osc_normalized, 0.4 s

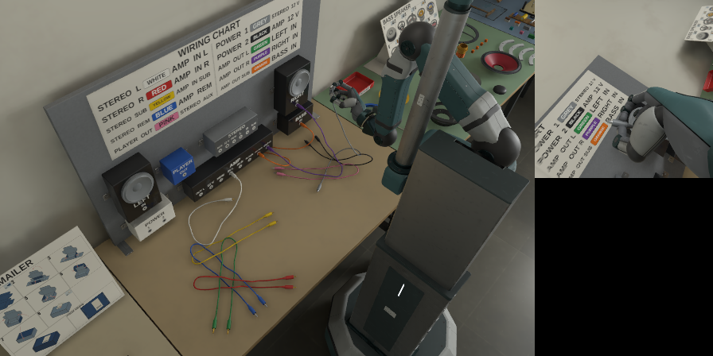R 39 537 370, -58 78 23, 81 59 2, 0, tips 17 34 107, 23 55 108, 7 45 63. Base. Camera -920 -164 1326, 44 46 -77, 72 -70 0

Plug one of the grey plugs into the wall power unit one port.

[0.034, 0.039, 0.693, 0.152, 0.110, 0.023, 1.00, 0.000, 0.000, 0.000, 0.000, 0.000, 0.000, 0.000, 0.000, 0.000, 0.000, 0.000, 0.000]
